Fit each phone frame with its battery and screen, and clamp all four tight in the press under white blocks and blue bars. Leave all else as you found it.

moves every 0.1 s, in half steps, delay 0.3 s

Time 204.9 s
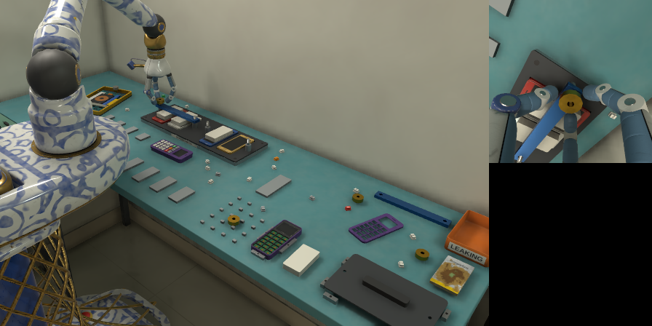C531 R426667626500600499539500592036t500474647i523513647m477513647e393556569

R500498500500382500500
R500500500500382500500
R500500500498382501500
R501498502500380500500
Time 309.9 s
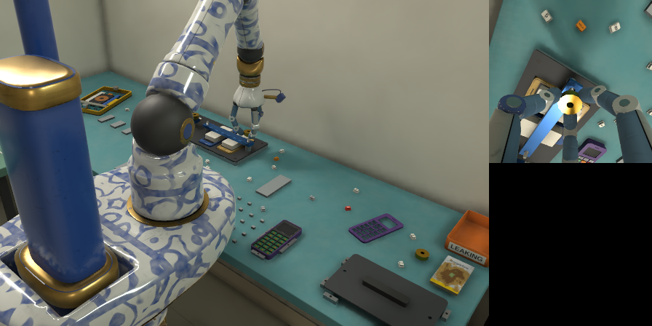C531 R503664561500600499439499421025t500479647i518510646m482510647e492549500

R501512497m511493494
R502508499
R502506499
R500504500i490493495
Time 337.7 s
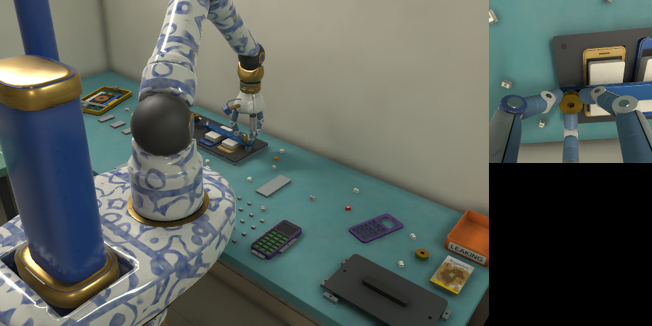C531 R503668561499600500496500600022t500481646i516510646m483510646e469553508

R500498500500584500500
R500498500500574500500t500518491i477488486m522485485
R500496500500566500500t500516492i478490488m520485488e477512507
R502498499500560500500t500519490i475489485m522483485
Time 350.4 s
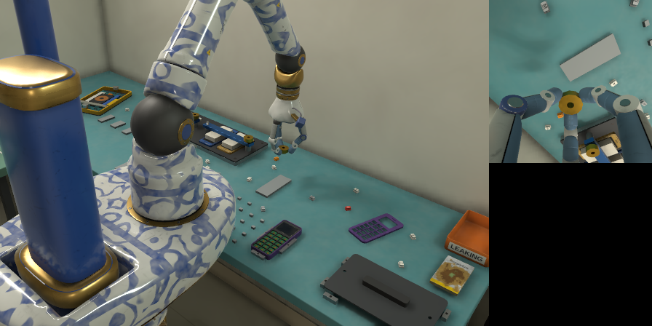C531 R523658533500600498400500509025t500480647i518510646m482511647e491536488

R421498585502446499500
R419498586502446499500
R421500585500446500500
R420500583501446502500
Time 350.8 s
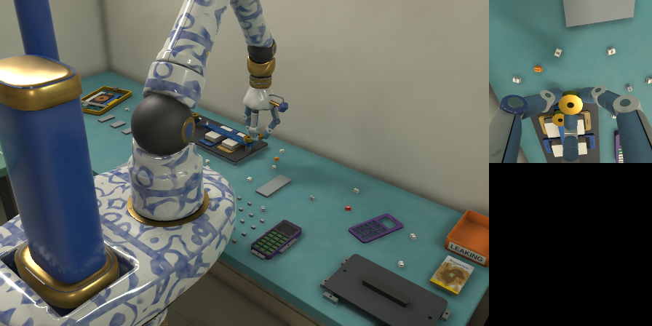C531 R508659549500600499403500474025t500480647i518510646m482511647e487539493

R420500583501446502500
R421500585503446501500
R421504585502446499500
R424510581502448499500i493498497
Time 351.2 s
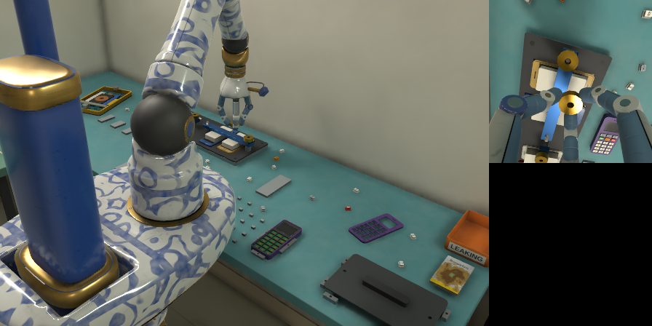C531 R491658567500600498421499438025t500480647i518510646m482511647e482546502

R436520566503456501500e469564542
R458528547503466501500
R478520524502480499500
hold
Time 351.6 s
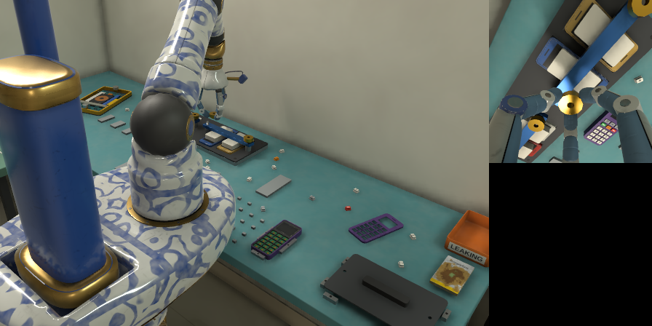C531 R473661586501600499454499411025t500480647i518511646m482511647e474562513

hold
hold
R504506500502502504500t500508497i492495497m509494496
R506510499500502504500t500509496i490494496m511492495
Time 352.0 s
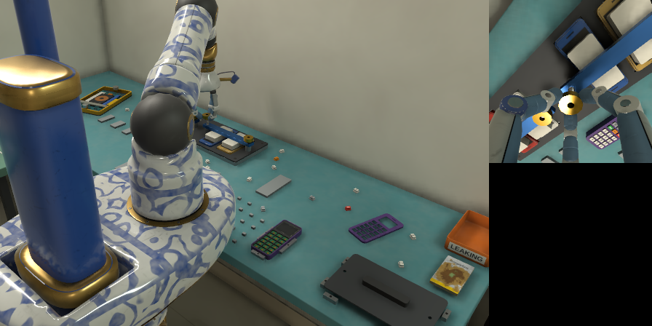C531 R470664589501600499462500407025t500480647i518511646m482511647e473567515

R504510500
R500508500i490494495
R500506500t500509496
R500506500
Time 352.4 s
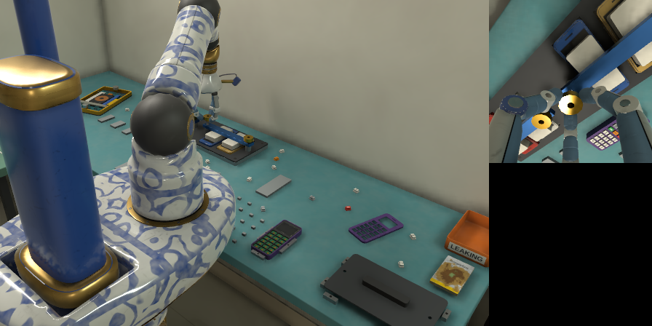C531 R471665589499600499461499408025t500481647i517511646m482510647e474567515

R500506500
R500504500500504500500
R499502498500528500500
R499500498500558500500
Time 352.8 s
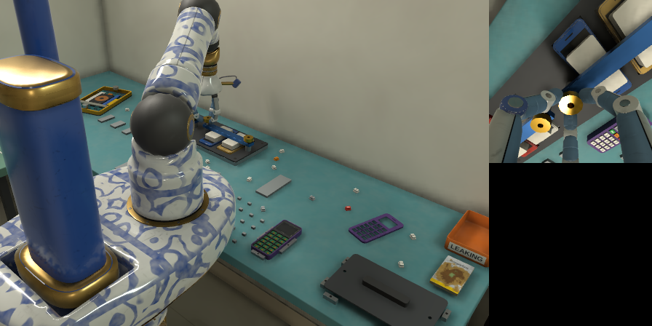C531 R470667589499600499461499408024t500481647i517511646m482511647e474568516

R499500498500586500500
R500500500500606500500
R500500500498614501500
R500500500498616501500
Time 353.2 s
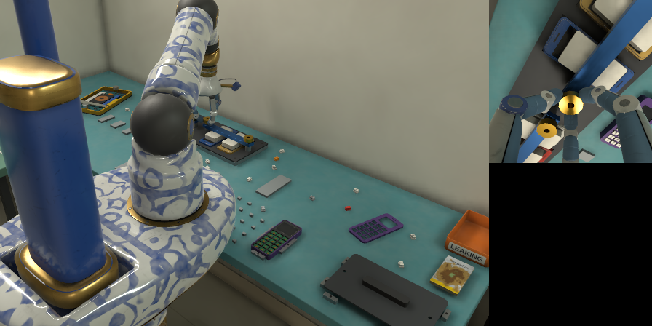C531 R470667588499600500430499429024t500481647i518510646m482511647e472568516

R500500500500616500500
R500500500499614498500e470502501
R500500500498616501500
R500500500498616501500i488496495m510491494
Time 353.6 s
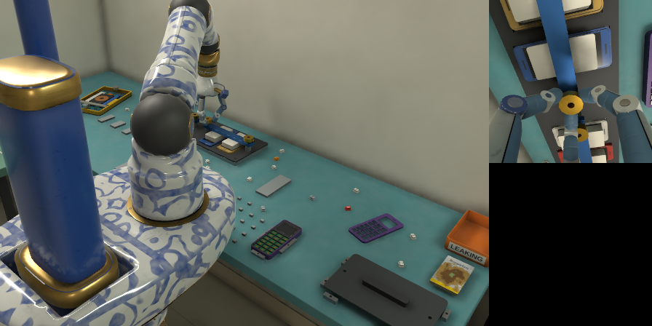C531 R470667588499600500400499495024t500481646i518510646m483511647e469568516

R500500500500616500500
R500500500499616498500
R500500500498616501500
R500500500498616501500e472510502
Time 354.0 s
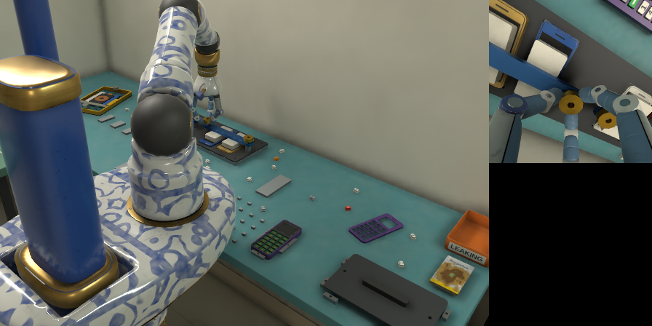C531 R470667588499600499430500572024t500481647i518510646m483511647e463568516

R500500500500616500500
R500502500499616498500
R502500499500618500500
R502500499500616500500
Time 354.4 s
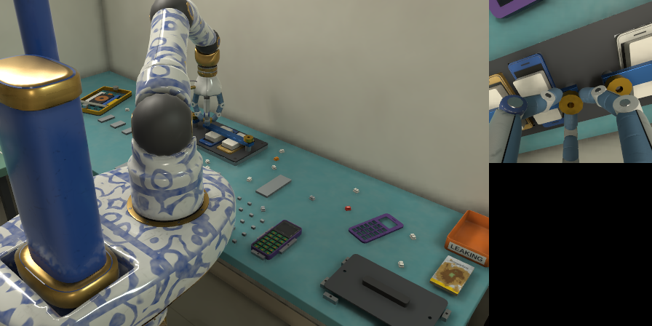C531 R470667588499600499508501600024t500480647i518510646m483510647e458569517

R502502499499616498500
R502502499497616499500
R502500499500616500500
R501502497500616500500
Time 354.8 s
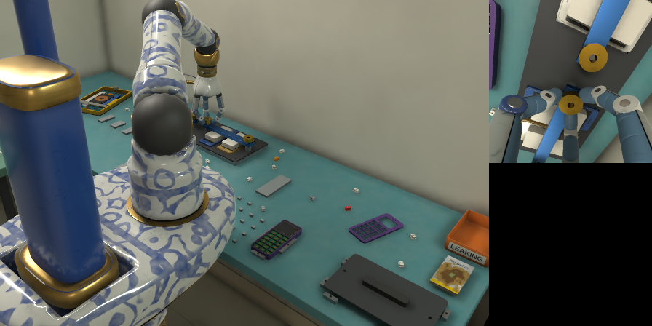C531 R470667589499600500586501550024t500480647i518510646m483510646e452572517

R501502497499616498500e476516501
R501502497497616499500
R501500497499616498500
R501502497500614500500
